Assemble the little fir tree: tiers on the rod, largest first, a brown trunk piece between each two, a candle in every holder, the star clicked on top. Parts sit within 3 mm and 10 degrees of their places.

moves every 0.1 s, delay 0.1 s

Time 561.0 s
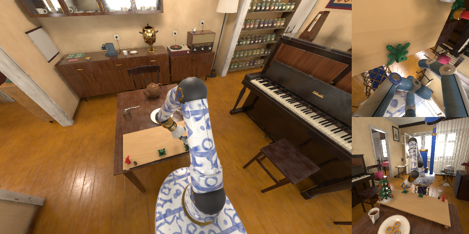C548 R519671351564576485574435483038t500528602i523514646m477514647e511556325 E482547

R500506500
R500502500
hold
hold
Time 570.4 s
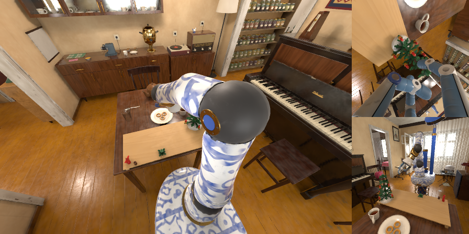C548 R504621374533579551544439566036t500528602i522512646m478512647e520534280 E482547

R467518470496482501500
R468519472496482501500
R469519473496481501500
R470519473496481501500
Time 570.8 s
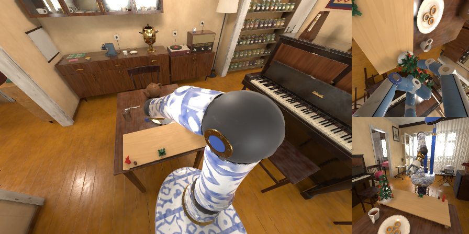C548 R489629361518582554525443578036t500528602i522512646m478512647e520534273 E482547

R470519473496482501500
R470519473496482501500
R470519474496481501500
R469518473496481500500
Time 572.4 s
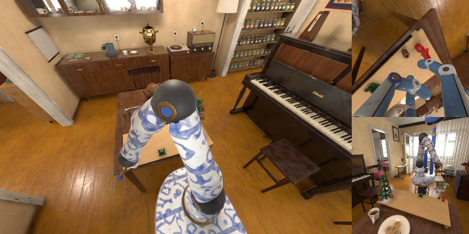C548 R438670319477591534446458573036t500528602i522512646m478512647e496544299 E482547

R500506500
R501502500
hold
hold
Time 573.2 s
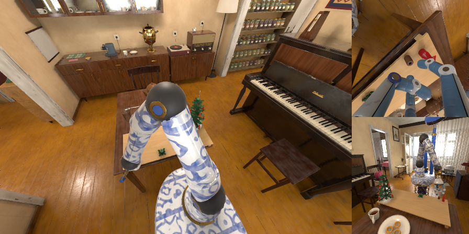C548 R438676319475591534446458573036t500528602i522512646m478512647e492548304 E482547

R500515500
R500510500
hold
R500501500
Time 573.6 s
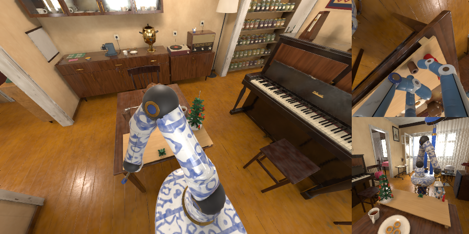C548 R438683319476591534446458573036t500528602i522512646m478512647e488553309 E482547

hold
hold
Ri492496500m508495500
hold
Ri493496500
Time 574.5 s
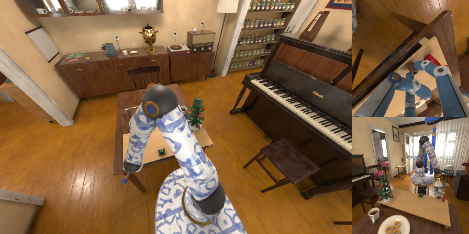C548 R438683319475591534446458573026t500528602i515508647m485508647e488553309 E482547

Ri492497498m508499497
Ri491497497m509500497
Ri491498495m510500496
hold
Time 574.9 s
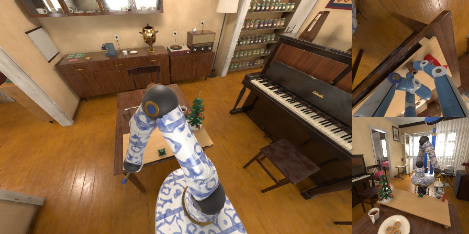C548 R438683319475591534446458573024t500528602i514507648m486507647e488553309 E482547

hold
R500495500
R500489500
R502479500500501500500
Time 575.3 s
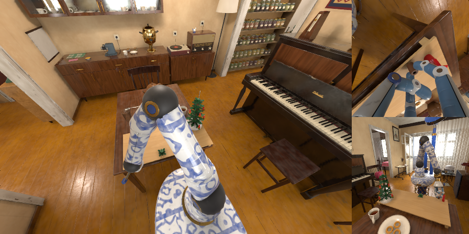C548 R438682319475591534446458573024t500528602i514507647m486508647e489553308 E482547

R504470503500502500500
R512463509500506500500
R520460517500509500500
R527462522500511500500
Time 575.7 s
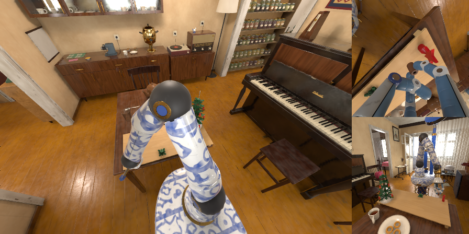C548 R440670321477591535449458575024t500528602i514507647m486508647e497544299 E482547

R531466526500513500500
R534469528500514499500
R535471529500515499500
R536473529500516499500
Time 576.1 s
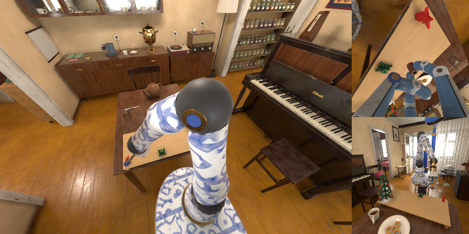C548 R453655331483590539463457583024t500528602i514507647m486508647e512536286 E482547

R537473530500517499500
R536473530500517500500
R536474530500517500500
R536474530500518499500
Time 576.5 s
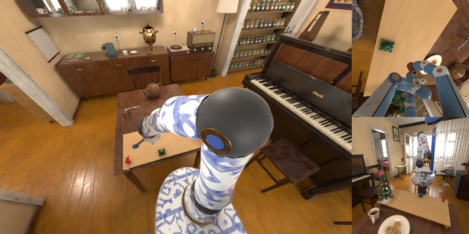C548 R469644344492591542484458589024t500528602i514507647m486508647e518534275 E482547

R536474531501518499500
R536473531501518499500
R536474531501518499500
R535474531501518499500
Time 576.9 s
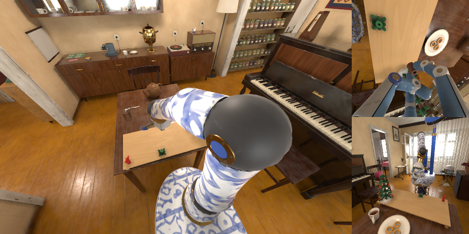C548 R484632356503591542508458590024t500528602i514507647m486508647e520533271 E482547

R535474531500518499500
R536474531500518499500
R536474532501517499500
R536474531501517499500
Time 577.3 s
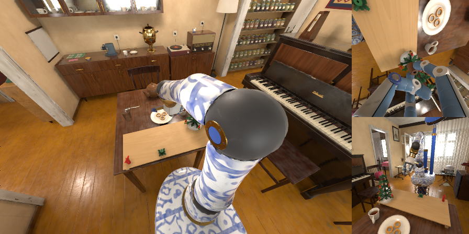C548 R500621369514591540531458585024t500528602i514507647m486508647e521534275 E482547

R535474531501516499500
R535475531501515499500
R536475531501514499500
R536475531501513499500
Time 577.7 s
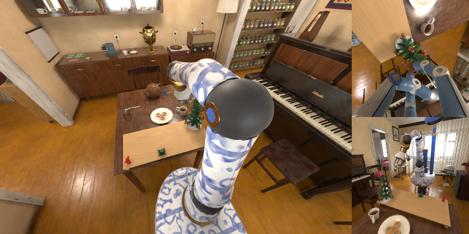C548 R515610382524590536550457576024t500528602i514507647m486508647e523535284 E482547

R534476530501512499500
R530479526500510499500
R525483521500507500500
R517488514501505500500
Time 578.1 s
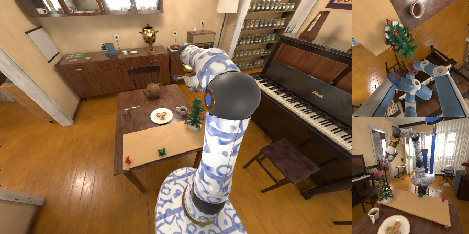C548 R530600394530590530562457566024t500528602i514507647m486508647e525538295 E482547

R510493509501503499500
R504496504
hold
hold
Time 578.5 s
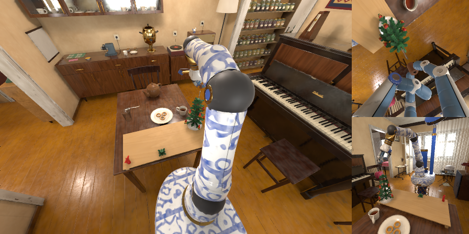C548 R536596399532590529565457562024t500528602i514507647m486508647e526539300 E482547

hold
R499505500
R499510501
R499512501501500500500
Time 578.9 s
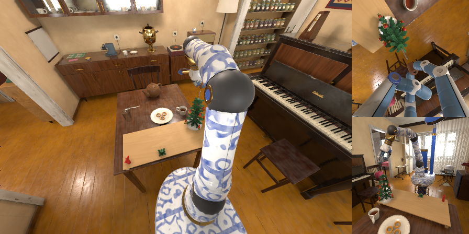C548 R535597399532590529565456562024t500528602i514507647m486508647e526539300 E482547

R500512500
R500510500
R500510500
R500514500
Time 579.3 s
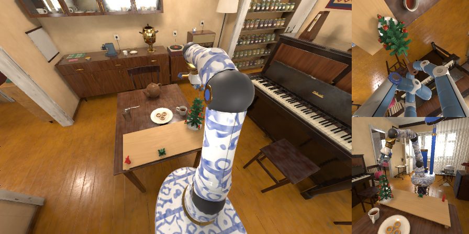C548 R535602399532590530565456562024t500528602i514507647m486508647e526539300 E482547

R500517499501500499500
R500516500505500495500
R499513499509500490500
R498511498511500488500
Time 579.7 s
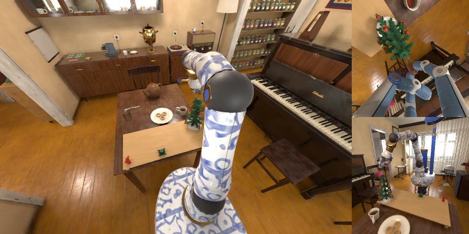C548 R535609399535588533564452561024t500528602i514507647m486508647e525539299 E482547

R499512499511500489500
R499515500508499493500
R500517500e501501503
R500514500501500499500
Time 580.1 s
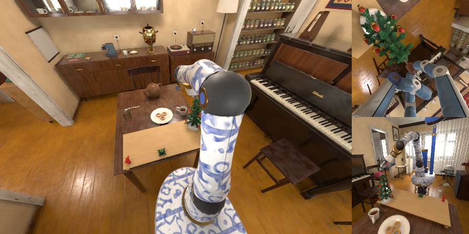C548 R535614399547576545555435553024t500528602i514507647m486508647e522538297 E482547

R500509500
hold
hold
R500500500
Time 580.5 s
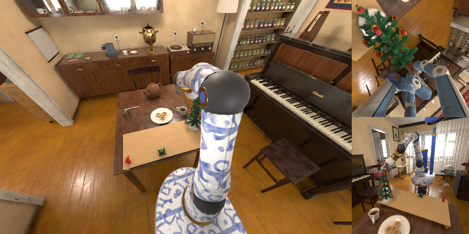C548 R535618399548575545554434552024t500528602i514507647m486508647e523539298 E482547

hold
Ri509505500m491505500
Ri508505498m492504498
Ri508504498m492504498
Ri507504500m493504500
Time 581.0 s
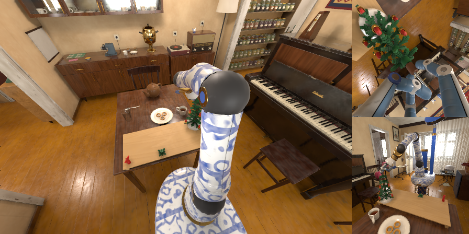C548 R535618399548575545554434552032t500528602i520510645m481511645e523539298 E482547

Ri503502501m497502501
Ri500502502m499501502
hold
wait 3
R497498497
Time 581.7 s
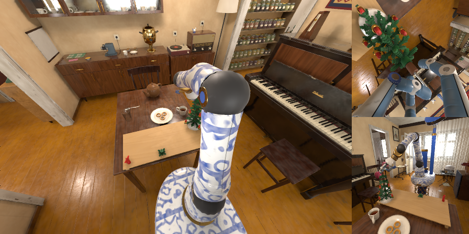C548 R535618399548575545554434552038t500528602i523514647m477513647e523539298 E482547

R492496492
R485495484500501500500
R479496476500502500500
R473503468500506500500
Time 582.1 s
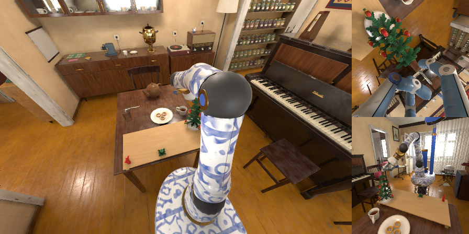C548 R531617394548575545555434552038t500528602i523514647m477513647e522538295 E482547

R469512462499510500500
R469519460499513500500
R471523459499514500500
R472526459499515500500
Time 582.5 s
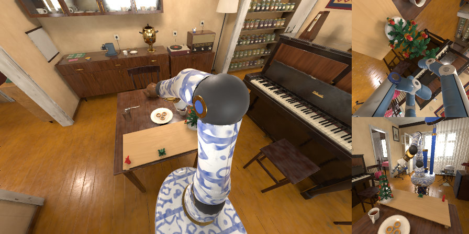C548 R518622378554575538562434543038t500528602i523514647m477513647e518536291 E482547

R472527460499516501500
R472528462499517501500
R473529462499518501500
R472530462498518500500
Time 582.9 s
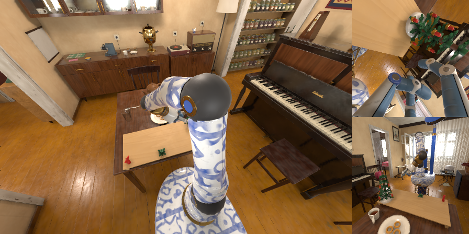C548 R506633361561575525570434527038t500528602i523514647m477513647e513538295 E482547

R472531463498518500500
R472533465499517501500e480516524
R472534467499517501500
R472536470499516501500
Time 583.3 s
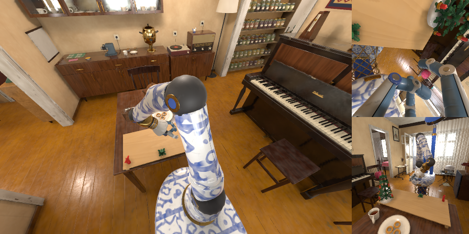C548 R495647345565576509575435510038t500528602i523514647m477513647e504544304 E482547

R471539474499515501500
R470541481500514501500
R470540489500512501500e463528513
R473534501499508501500e463525504
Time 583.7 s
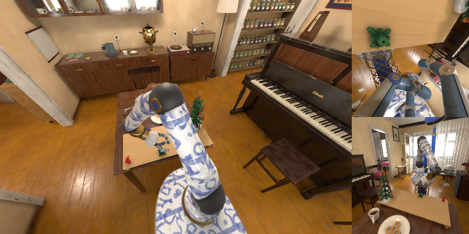C548 R482663335565576494575435494038t500528602i523514647m477513647e492554313 E482547

R478525511500504501500e470522501
R485515513500502501500e481516500
R491508510e489509499
R496503505
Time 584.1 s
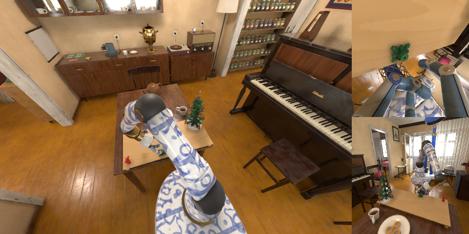C548 R473673339565576490575435489038t500528602i523514647m477513647e479564315 E482547

hold
hold
hold
R500505500
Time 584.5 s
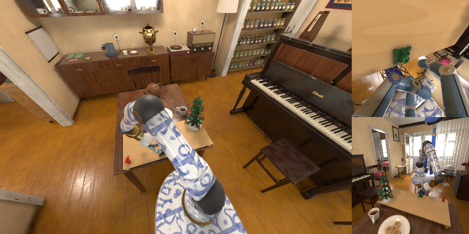C548 R473673340564576490575435489038t500528602i523514647m477513647e478565315 E482547

R500511501501500501500e493505498
R500517501e488508496
R501520500e486511496
R501516500e488510497
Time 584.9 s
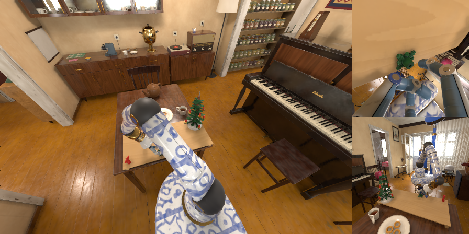C548 R473679340564576491576436489038t500528602i523514647m477513647e475567314 E482547

R500511500e492506497
hold
hold
hold
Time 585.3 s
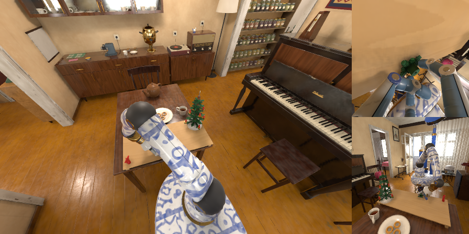C548 R473683340564577491576436489038t500528602i523514647m477513647e471570313 E482547

hold
Ri492495500m508495500
hold
hold
hold
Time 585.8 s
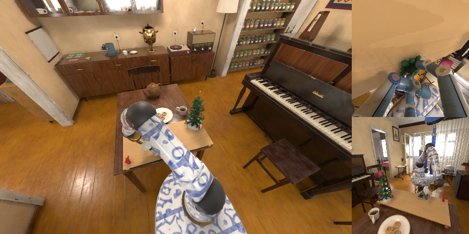C548 R473683340563577491576436489029t500528602i517510647m483510647e471570313 E482547

Ri496498499m504498499
Ri495497498m506498498
Ri493497497m508498497
Ri492496496m509498496
Ri491497495m510498495
Ri490497495m510498495
hold
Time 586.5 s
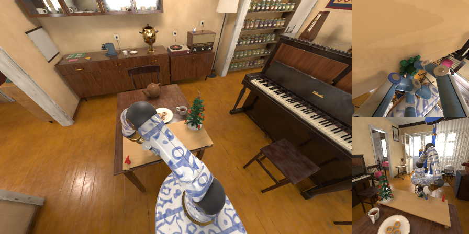C548 R473683340564577491576436489026t500528602i516508647m484508646e471570313 E482547

hold
R500495500
R501489501
R503479503500499500500
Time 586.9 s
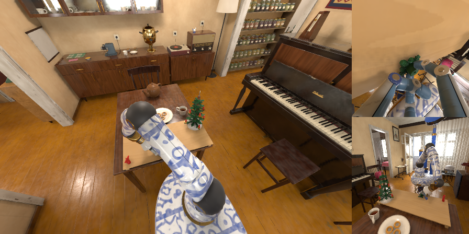C548 R473682340564577491576436489026t500528602i516507646m485508646e471570313 E482547

R507470507500498500500
R514463513500496500500
R520459519500493500500
R524458523500491499500
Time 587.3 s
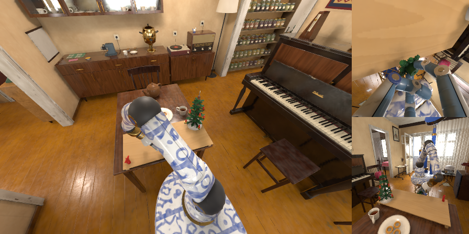C548 R476670343563577493577436491026t500528602i516507646m485507646e477562310 E482547

R526459525500491499500
R527460526500490499500
R528461526500489499500
R528462526500488499500
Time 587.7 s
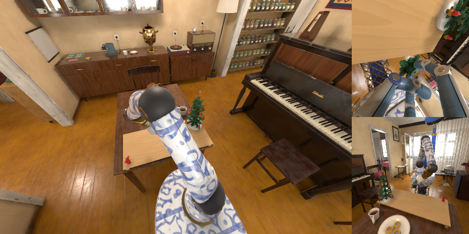C548 R487653354564577502577436502026t500528602i516507646m485507646e488552306 E482547

R528462526500488499500
R528462526500488499500
R528462526501488499500
R528462527501488499500
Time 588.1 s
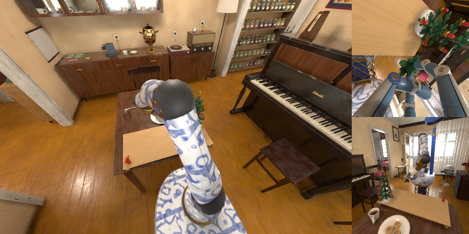C548 R499636365562577512576436516026t500528602i516507646m485507646e498544300 E482547

R528462527500488499500
R528462526500488499500
R529462526501488499500
R529462527501489499500
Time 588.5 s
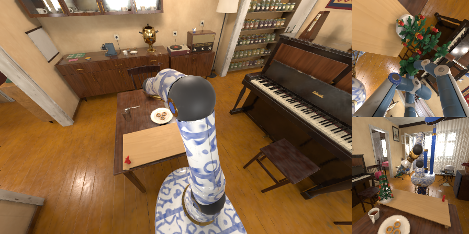C548 R511620377560577523571436529026t500528602i516507646m485507646e507540295 E482547

R529463527501490499500
R529465528501490500500
R530467527500491500500
R528474526501493499500
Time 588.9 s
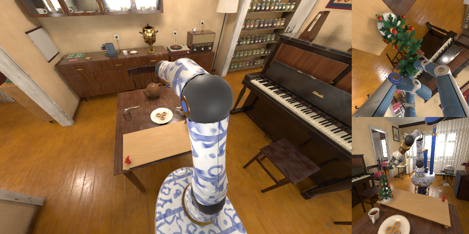C548 R524604389555577533566436539026t500528602i516507646m485507646e513538293 E482547

R523482523501496499500
R517491517
R511498510
R505501504501499500500
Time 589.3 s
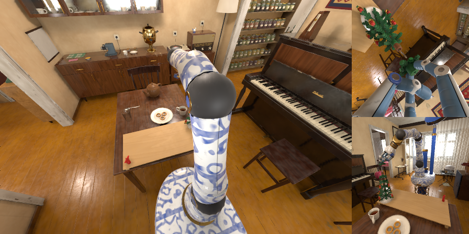C548 R534596398553576536563436543026t500528602i516507646m485507646e515538296 E482547

hold
R500500500
hold
hold
hold
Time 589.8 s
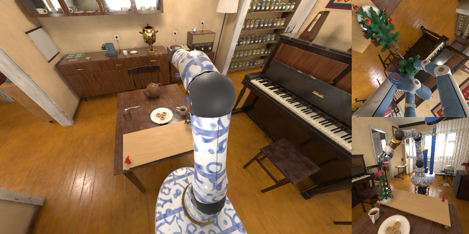C548 R535596399553576537563435543026t500528602i516507646m485507646e515539296 E482547

R500503500501500501500
R500508500502500502500
R501511499503500502500
R501511499503500502500
R500510500
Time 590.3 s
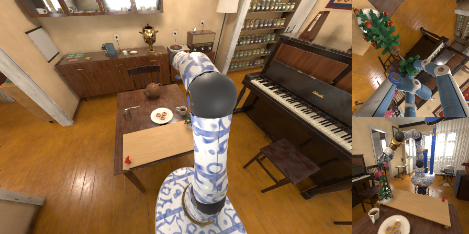C548 R535599399552576539564435542026t500528602i516507646m485507646e516538295 E482547

R500509500
R500511500
R501513500
R500516500
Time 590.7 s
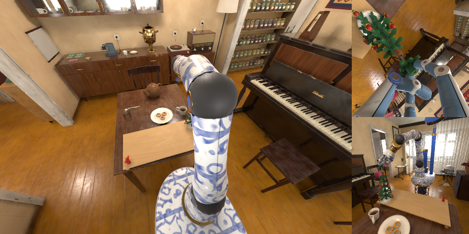C548 R535604399551576540564435541026t500528602i516507646m485507646e516538296 E482547

R500518500
R500513500
R500508499
hold
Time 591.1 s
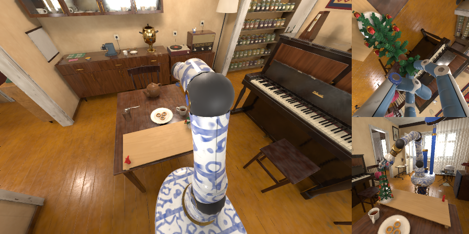C548 R535610399551576540564435541026t500528602i516507646m485507646e515539297 E482547

R500501500
hold
hold
Ri506503500m493504500
